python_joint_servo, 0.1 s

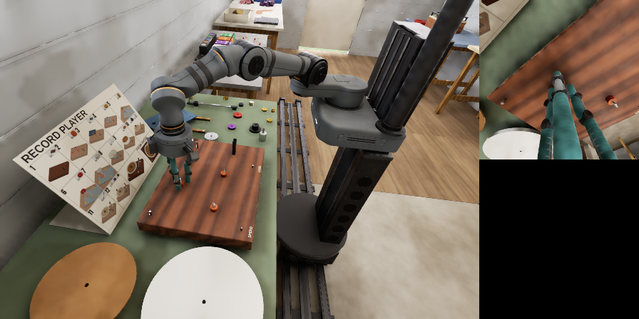R joints -8 -35 67 43 -24 83 16, 591 367 76, 0 0 -100, 5 -100 0, 32. Torso joints 742. Base. Camera 370 890 651, 5 -75 -66, -99 -12 6
arm.servo_j([-0.141, -0.604, 1.170, 0.753, -0.418, 1.441, 0.280])
arm.gripper.move(0.032)
torso.move(0.742)
base.move(0.000, 0.000, 0.000)

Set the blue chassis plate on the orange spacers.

arm.servo_j([-0.118, -0.606, 1.097, 0.788, -0.439, 1.481, 0.237])
